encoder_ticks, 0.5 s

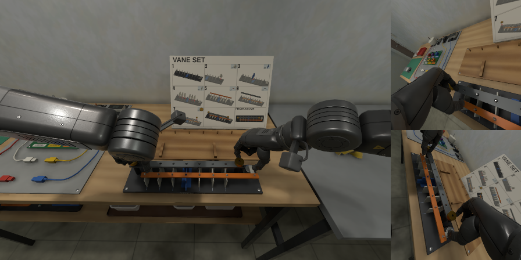R joints 134 59 -119 129 -93 46 -152, 435 -152 902, 1 0 -100, 72 69 1, 24, tips 15 20 124, 14 75 126, 6 44 74, -10 40 66, -22 39 59. L joints 128 33 -109 128 81 -99 135, 428 156 901, 0 0 -100, -72 -70 0, 15, tips 15 -21 125, 16 -59 122, 6 -43 74, -10 -40 66, -21 -40 59. Torso joints 177. Base. Head 0 32. Camera 171 0 1264, 74 0 -67, 0 -100 0
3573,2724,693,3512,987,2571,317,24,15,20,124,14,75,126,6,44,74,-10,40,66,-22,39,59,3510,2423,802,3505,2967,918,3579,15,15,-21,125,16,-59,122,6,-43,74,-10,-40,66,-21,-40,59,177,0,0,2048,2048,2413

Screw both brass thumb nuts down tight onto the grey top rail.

3591,2735,673,3519,999,2568,302,14,15,21,124,17,55,121,6,43,73,-10,40,65,-21,39,59,3511,2419,809,3528,2979,909,3606,23,15,-21,125,15,-74,126,6,-44,74,-10,-40,66,-21,-40,59,177,0,0,2048,2048,2413
